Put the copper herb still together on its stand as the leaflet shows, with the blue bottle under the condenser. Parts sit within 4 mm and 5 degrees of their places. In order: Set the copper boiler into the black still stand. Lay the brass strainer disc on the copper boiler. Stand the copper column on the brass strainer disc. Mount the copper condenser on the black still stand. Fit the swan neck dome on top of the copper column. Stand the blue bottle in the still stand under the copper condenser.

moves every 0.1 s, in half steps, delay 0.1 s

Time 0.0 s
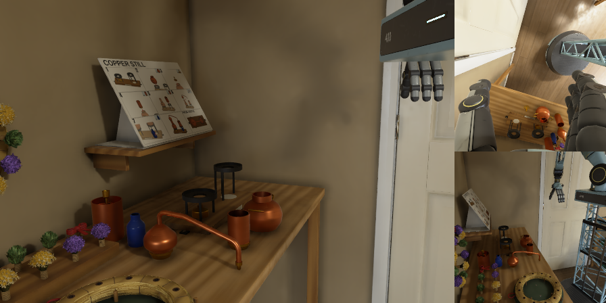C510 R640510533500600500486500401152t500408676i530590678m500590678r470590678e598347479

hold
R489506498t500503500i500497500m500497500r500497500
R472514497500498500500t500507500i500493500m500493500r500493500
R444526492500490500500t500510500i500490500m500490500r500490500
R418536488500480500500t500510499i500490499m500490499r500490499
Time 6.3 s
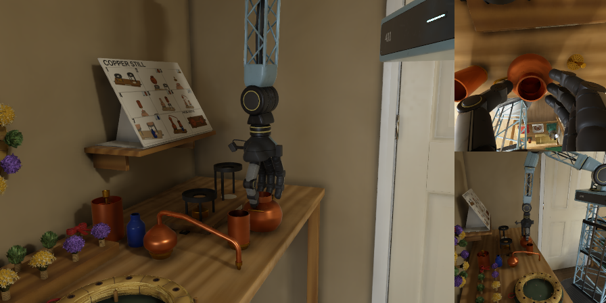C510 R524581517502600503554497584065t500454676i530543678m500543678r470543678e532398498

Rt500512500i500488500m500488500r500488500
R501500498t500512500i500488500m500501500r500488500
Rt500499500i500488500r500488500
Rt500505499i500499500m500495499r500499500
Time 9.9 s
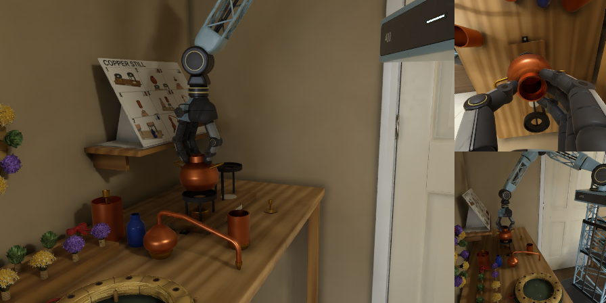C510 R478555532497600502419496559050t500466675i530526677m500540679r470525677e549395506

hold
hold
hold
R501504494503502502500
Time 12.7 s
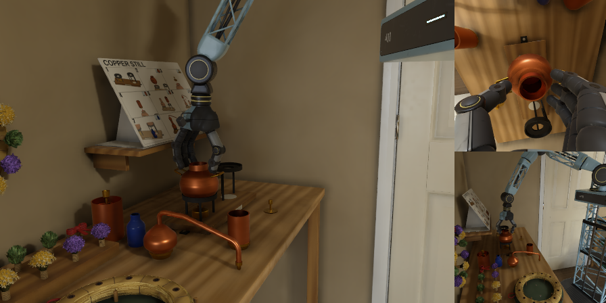C510 R479558530494600506420492559078t500451676i530547678m500552678r470548678e545394504

R513448517m500497500
R529448534500498500500m500497500
R553466555500496500500m500497500e572488525
R572490570499494502500e581506535
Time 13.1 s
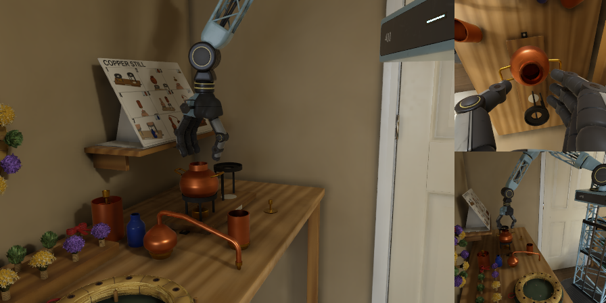C510 R482549534494600506419492558075t500451676i530547678m500549678r470548677e550389503

R589514566497494501500e580516537
R597528552500492500500e572516532
R601542531500492500500e563516527
R601552519500492500500e555520524
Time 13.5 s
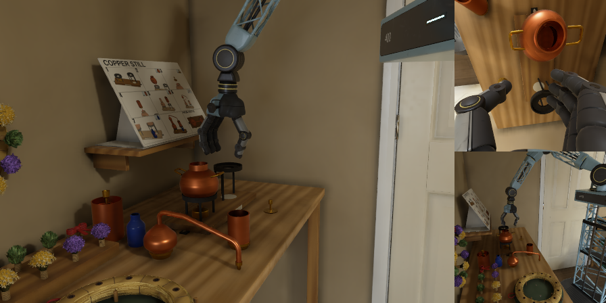C510 R501552546494600505416492554074t500451676i530547678m500548678r470548677e566391510

R597562510500492500500
R591568508500492500500
R588572509500494500500
R586576512499494502500
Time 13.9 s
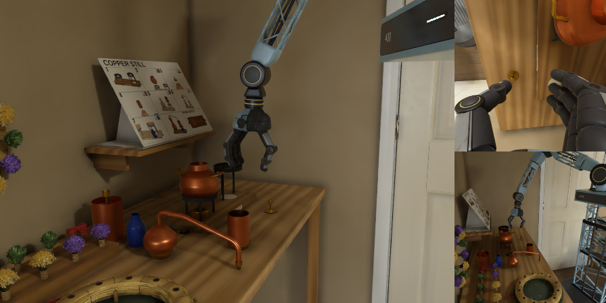C510 R520565548493600504413492549074t500451676i530547678m500548678r470548677e576396515

R575582515e536558526
R557586514502496501500e519568526
R530574509e499556518
R509554501e487542511
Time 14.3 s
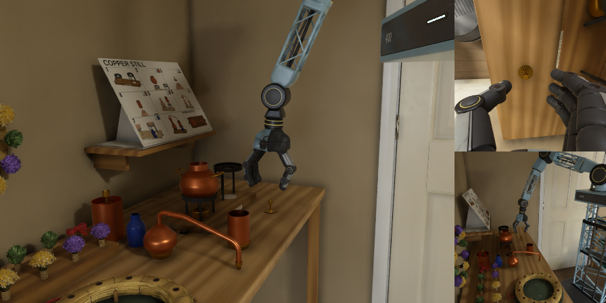C510 R534582551492600504412491546074t500451676i530547678m500548678r470548677e584408520

R500528500e484522504
Re488506500
R500498500500500500500
hold
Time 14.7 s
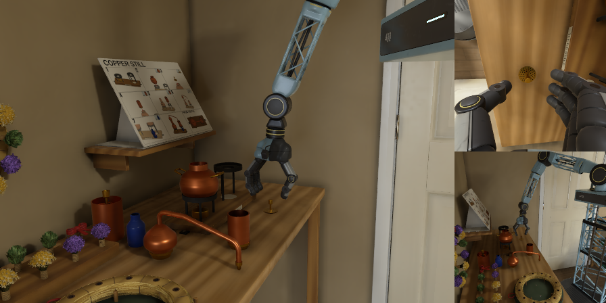C510 R535588551492600504412491546074t500451676i530547678m500548678r470548677e582414522

hold
hold
R498514499t500502500i500498500m500498500r500498500
R498530499t500505500i500495500m500495500r500495500
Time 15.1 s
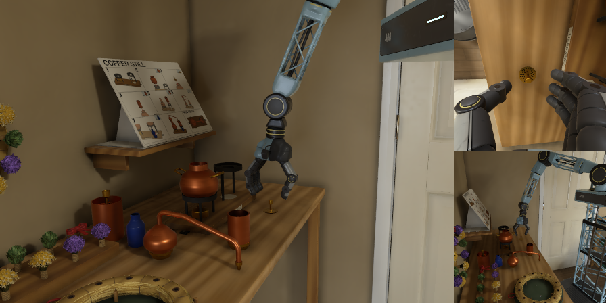C510 R535588551492600504412491546074t500451676i530547678m500548678r470548677e582414522

R499540497t500509500i500491500m500492500r500492500
R501534498t500511500i500489500m500489500r500489500
R502520497t500512500i500489500m500488500r500489500
R501508498t500512500i500489500m500488500r500489500
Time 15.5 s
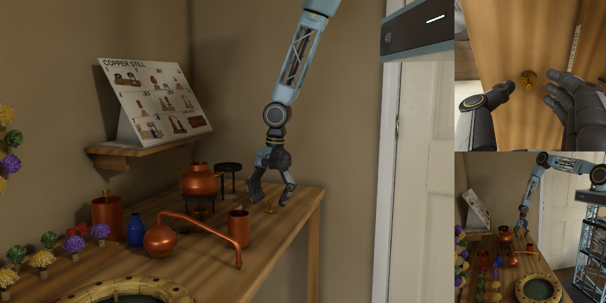C510 R535595551492600504412491546056t500459676i530538678m500538678r470539678e580420523

Rt500511500i500489500m500489500r500489500
Rt500506499i500497500m500497499r500497500
Rt500500501m500499500
Rt500502500i500499500m500498500r500499500
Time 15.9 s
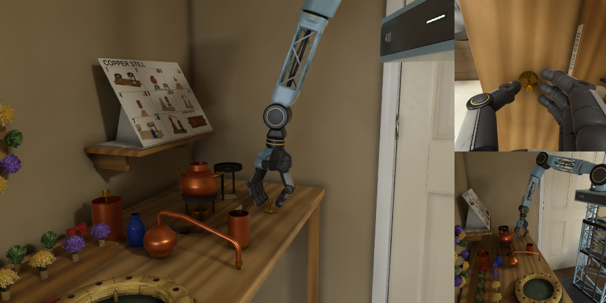C510 R535595551492600504412491546035t500470675i530529678m500529678r470530678e579420523

Rt500503500m500499500r500499500
Rt500513496i500493499m500494499r500493499
Rt500502500i500499500m500498500r500499500
R499500502t500503501i500497501m500495501r500496501
Rt500503502i500495501m500493501r500495501
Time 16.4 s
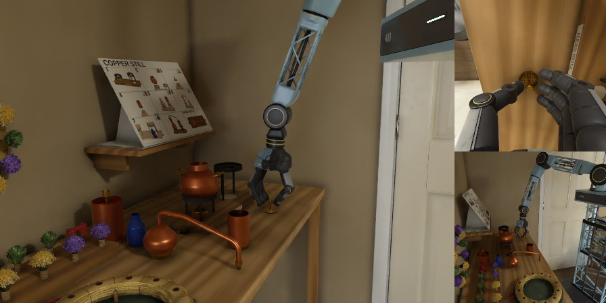C510 R535595551492600504412491546025t500476674i530525677m500525677r470526677e579420523

Rt500508501i500491500m500490500r500491500
R500500500t500505500i500493500m500494500r500489500
Rt500505500i500495500m500495500r500495500
Rt500504500i500495500m500497500r500495500
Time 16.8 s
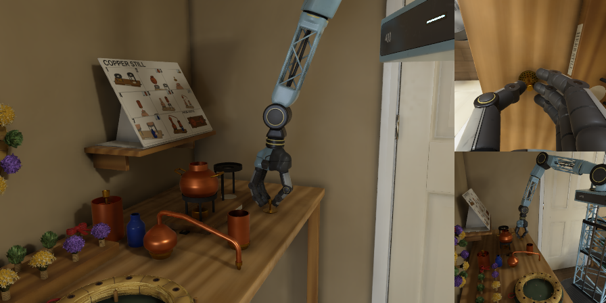C510 R535595551492600504412491546013t500480676i530518678m500517678r470518678e579421523

Rt500508497i500497498m500495498r500498498
R500496500t500514493i500494497m500492496r500494497
R500480500t500515493i500495497m500491496
R497456498t500512495i500496499m500489496r500496499
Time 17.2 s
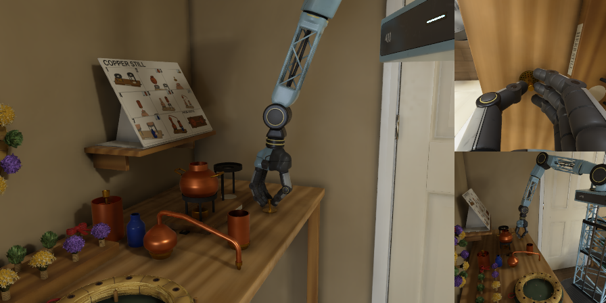C510 R535595551492600504412491546009t500484675i530513676m500516678r470513676e579420523

R481428493500498500500m500487495
R464410485500496500500m500485495
R444404480500494500500t500509497i500499500
R429408474498494499500t500508497m500486495e488436477
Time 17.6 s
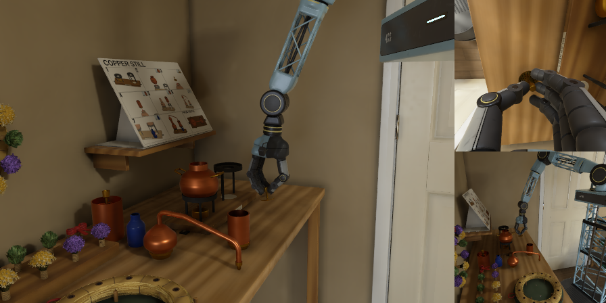C510 R531582550492600504411491545008t500487674i530509675m500518679r470509675e580409520

R424412471498492499500e486444477
R423414472498492499500t500507497i500501500m500488496e484448476
R423412472500492500500t500506498i500501501m500489497r500501501e483448474
R422412471500492500500t500505499i500502501e483452474
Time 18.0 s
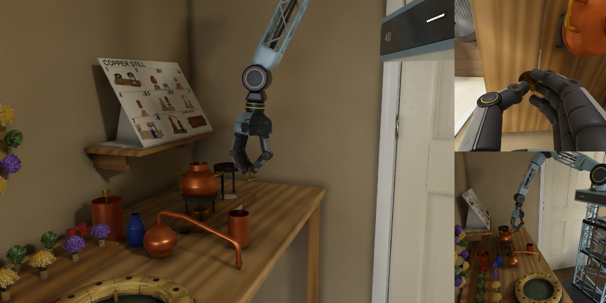C510 R516564545492600504409491541008t500486674i530509675m500518679r470509675e576396515

R420416470500492500500m500487496r500501501e481456474
R415422470498492499500t500505498m500490496
R408438467500492500500t500505498m500491497r500501500
R400456465499492502500t500503499i500502501r500502501
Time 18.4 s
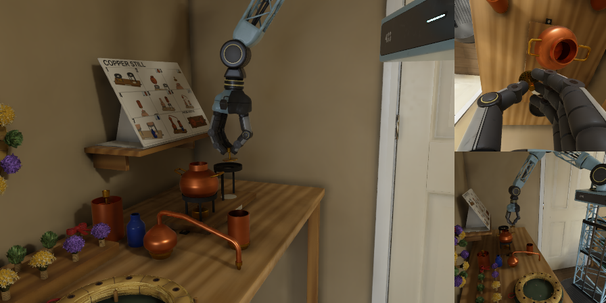C510 R497545538492600503407492535008t500485676i530510676m500517679r470510677e569386508

R404482465499494502500t500502499m500492498e448510490
R417504471500494500500e448526497
R448524482t500502499m500493497r500501500e458530503
R475530492i500501500r500501500e474526505
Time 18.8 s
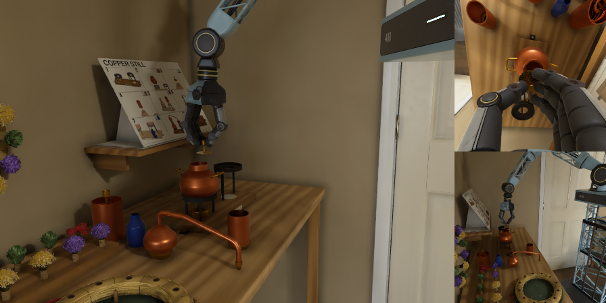C510 R481542532492600503405491531009t500484676i530512677m500516679r470512677e561388507

R497522498r500501500e490516505
Rt500504499e497506501
R502500501t500505498m500493498r500499500
Rt500506498i500499500
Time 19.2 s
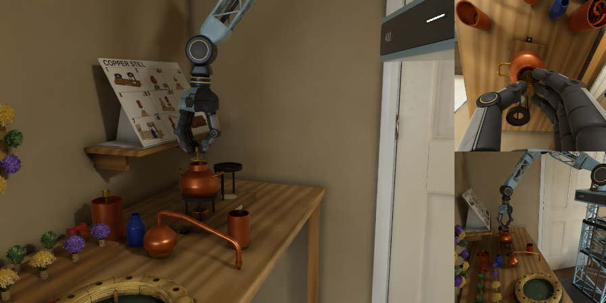C510 R477546532492600503405491530009t500483676i530513677m500516678r470513677e557391507

hold
Rm500492497
Rm500493498
Rt500504499
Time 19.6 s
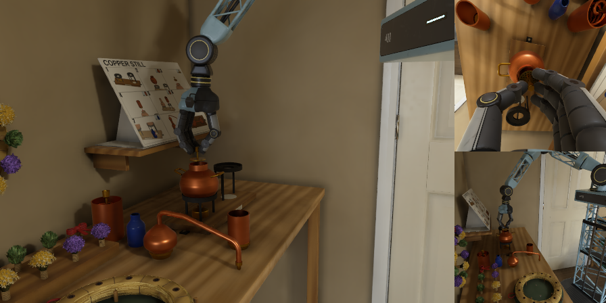C510 R478546532492600503405491530009t500484676i530512677m500516679r470512677e557391507

R501500498i500501500r500501500
R504508498497500501500t500503499
R505518496496500502500t500503499m500494498
R504524498r500501500
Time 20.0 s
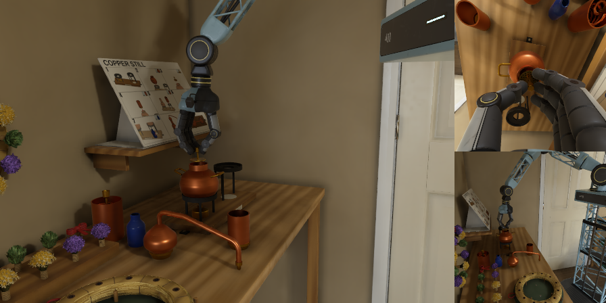C510 R478547531492600503405491530009t500483676i530512677m500516679r470512677e558392508

R501526498
R500524500
R500522500
R500514500
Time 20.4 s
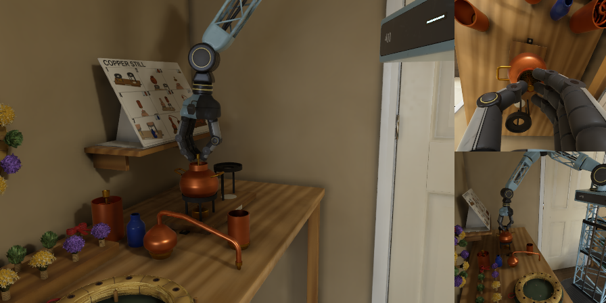C510 R478552531491600501405491530009t500483676i530513677m500516679r470513677e557395509

hold
hold
hold
hold
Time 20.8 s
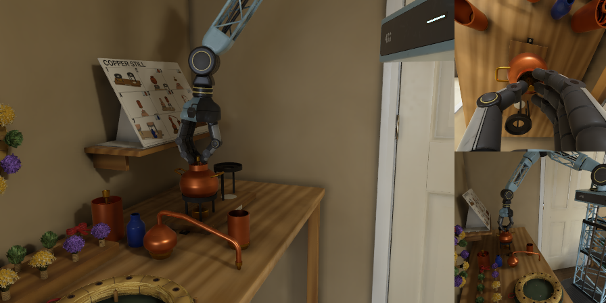C510 R478554531491600501405491530009t500483676i530513677m500516679r470513677e556396509

R501500498t500502499m500497499
Rt500499500m500499500
R500500500i500501500m500501500r500501500
Rt500499500
Rt500499500i500502500m500501500r500502500
Rt500499500i500502500m500501500r500502500
Rt500494500i500505500m500505500r500505500
Rt500492499i500509500m500507499r500509500
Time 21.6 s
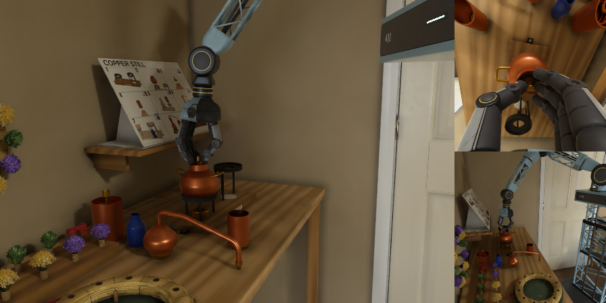C510 R478554531491600501405491530013t500481676i530515677m500518679r470515677e556396509

Rt500492500i500510501m500507499r500509501
Rt500492500
hold
Rt500493500r500502500
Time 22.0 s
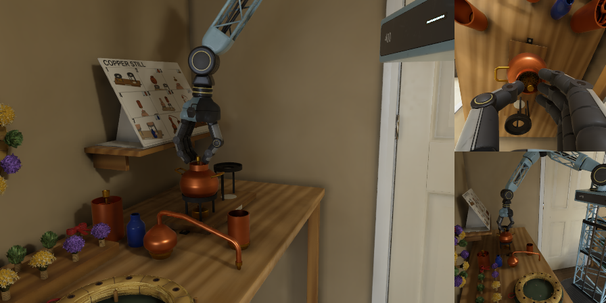C510 R478554531491600501405491530027t500475675i530525678m500525678r470524678e556396509

R503500499t500493501
hold
hold
hold
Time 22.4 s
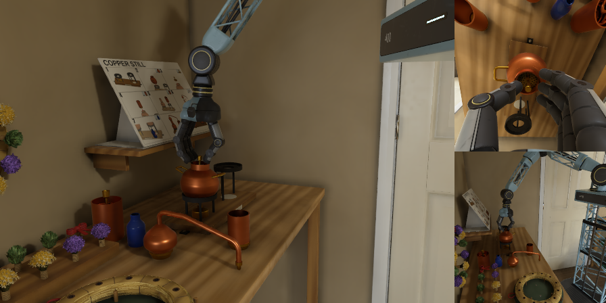C510 R478553531491600501405491530030t500472675i530525678m500526678r470526678e556396509

hold
R501484498t500490501i500505500m500504500r500504500
R501470494t500486501i500508500m500508500r500508500
R499462474500498500500t500486501i500511500m500510500r500510500
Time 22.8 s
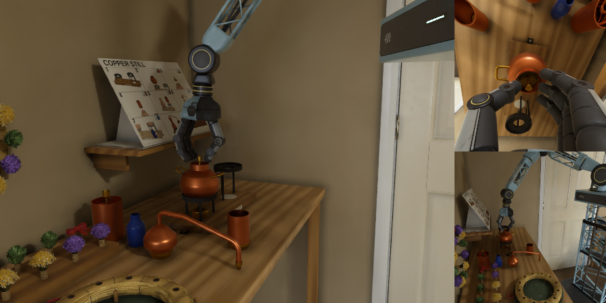C510 R478552531491600501405491530036t500468676i530527678m500527678r470528678e557395509

R500468446t500491500i500511500m500511500r500511500
R508484418501496498500t500493500i500512500m500512500r500511500e483456471
R522502401499494497500t500492500i500511500m500512500r500512500e473462467
R541522401498494496500t500490500i500512500m500512500r500512500e465468465
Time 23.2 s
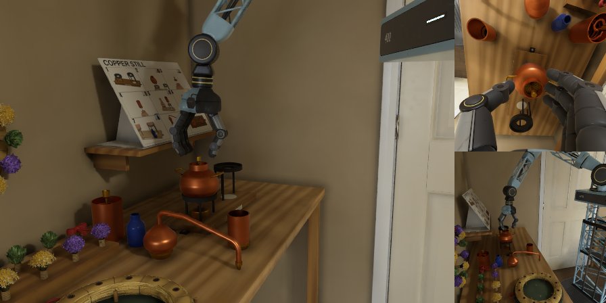C510 R479547519491600502405491528061t500456676i530541678m500541678r470541678e555387504

R555536409500496496500t500489500i500511500m500511500r500511500e458474465
R562546416500496496500e451484466
R565550423498496496500e439490461
R565552432498496496500e435500461
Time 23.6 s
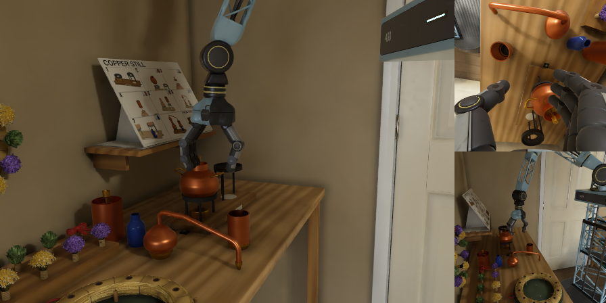C510 R490554500493600501403493525084t500446676i530553678m500553678r470552678e547381497

R560552436500496496500e434508462
R548546447e441514469
R533538464499498497500e450516474
R524530475499498497500e467520489
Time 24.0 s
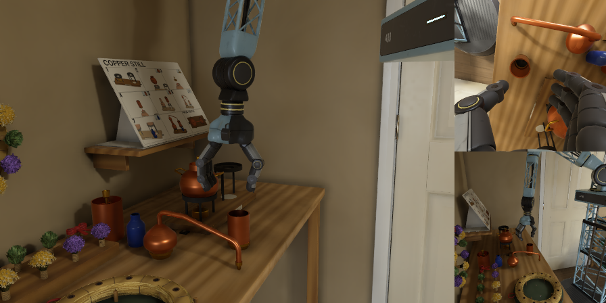C510 R502565488495600501403495523085t500444676i530553678m500553678r470553678e531383488

R525530478e489526510
R522530478e514532534
R513536487e522544544
R506540494e519548542
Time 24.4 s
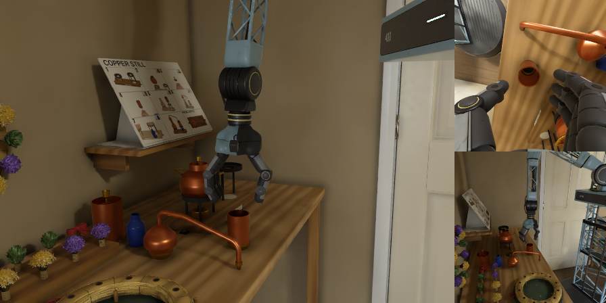C510 R506570484496600501403496522085t500444676i530553678m500553678r470553678e530387490

R501528498e511532525
Re505512510
Re502502504
Re500500500
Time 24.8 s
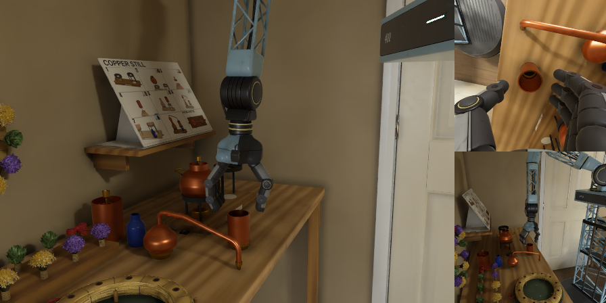C510 R506575484496600501403496522085t500444676i530553678m500553678r470553678e533393496

Re502502501
Re500502500
Re500500500
R500500500e500500500
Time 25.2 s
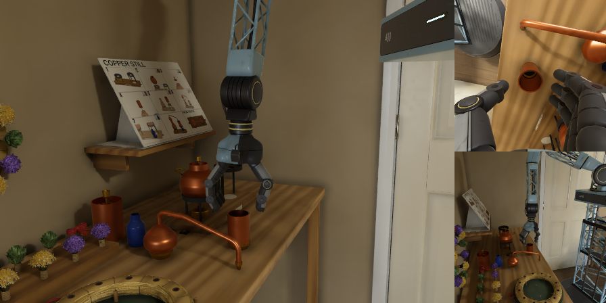C510 R506575484496600501403496522085t500444676i530553678m500553678r470553678e533393496

Re500502500
Re500500500
R500502500t500501500i500498500m500499500r500498500
R500510500t500505500i500495500m500495500r500495500
R500522500
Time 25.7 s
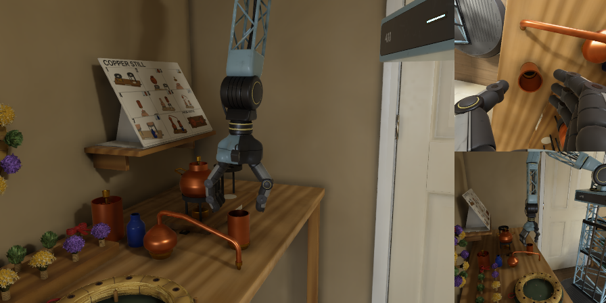C510 R506575484496600501403496522085t500445676i530553678m500553678r470552678e533394497

R500536500i500496500m500495500r500496500
R500544500m500499500r500499500
R499540502t500508499i500495499m500496499r500496499
R500530500t500501500i500499500m500499500r500499500
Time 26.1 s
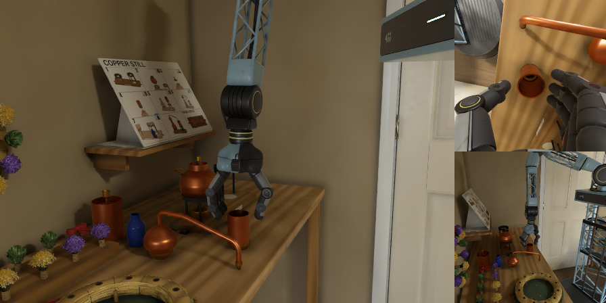C510 R506582484496600501403496522076t500449676i530548678m500548678r470548678e534401500

R500516500
Rt500498500m500501500
hold
hold
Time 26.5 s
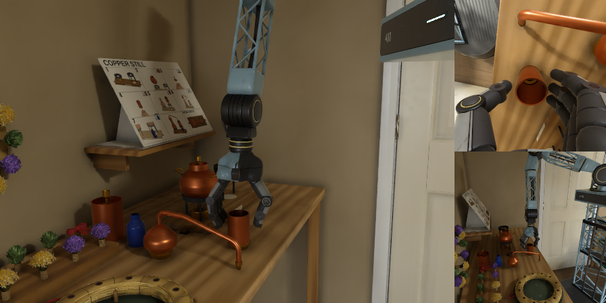C510 R506586484496600501403496522073t500451676i530547678m500547678r470547678e535406503

hold
R500502500t500504500i500496500m500496500r500496500
Rt500507500i500493500m500493500r500493500
Rt500510500i500490500m500490500r500490500
R499500502t500511500i500489500m500489500r500489500
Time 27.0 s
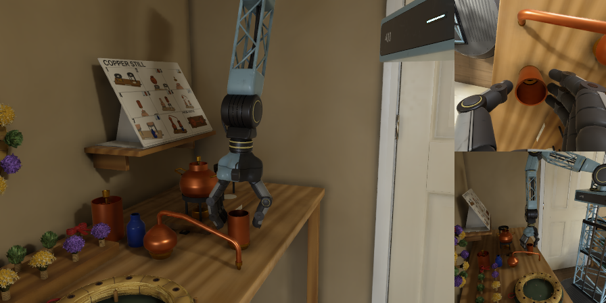C510 R506586484496600501403496522065t500454676i530543678m500543678r470543678e535406503

Rt500512500i500489500m500488500r500489500
R500500500t500512500i500488500m500501500r500488500
Rt500499500i500488500m500502500r500488500
Rt500505498i500499499m500494498r500499499
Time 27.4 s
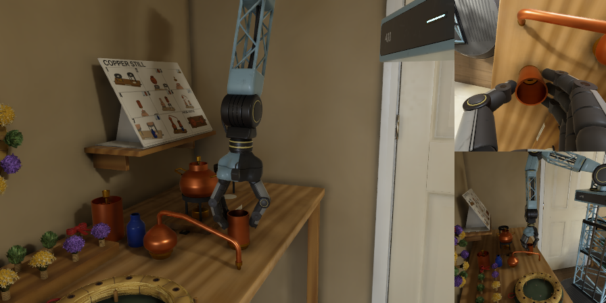C510 R506586484496600501403496522054t500463677i530529678m500540679r470529678e535406503

Rt500514496i500497498m500485497r500497498
Rt500525492i500493497m500481496r500494497
Rt500527491i500491497m500480496r500491497
R500496500t500527491i500489497m500477495r500492498
